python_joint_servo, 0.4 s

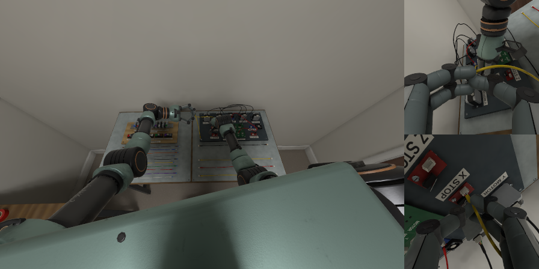R joints 13 -3 72 -5 -53 -38, 613 -212 55, 53 -1 -85, 66 64 41, 0, tips 0 -5 145, 12 6 148, -12 3 145. L joints 42 -9 33 67 -78 -52, 601 -84 217, 0 -95 -31, -77 20 -61, 0, tips 0 5 129, 12 -3 130, -12 -3 130. Torso joints 889. Base. Camera 120 -15 812, 50 -11 -86, -22 -98 0
right.servo_j([0.235, -0.061, 1.249, -0.083, -0.921, -0.660])
right.gripper.move(0.000)
right.move_thumb(0.000, -0.005, 0.145)
right.move_index(0.012, 0.006, 0.148)
right.move_middle(-0.012, 0.003, 0.145)
left.servo_j([0.730, -0.166, 0.579, 1.164, -1.358, -0.901])
left.gripper.move(0.000)
left.move_thumb(0.000, 0.005, 0.129)
left.move_index(0.012, -0.003, 0.130)
left.move_middle(-0.012, -0.003, 0.130)
torso.move(0.889)
base.move(0.000, 0.000, 0.000)

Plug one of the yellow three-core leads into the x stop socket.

right.servo_j([0.240, -0.057, 1.221, -0.080, -0.902, -0.659])
right.move_thumb(0.000, 0.005, 0.140)
right.move_index(0.012, -0.005, 0.143)
right.move_middle(-0.012, -0.003, 0.142)
left.servo_j([0.739, -0.165, 0.562, 1.166, -1.355, -0.907])
left.move_thumb(0.000, -0.009, 0.118)
left.move_index(0.012, 0.009, 0.123)
left.move_middle(-0.012, 0.008, 0.122)
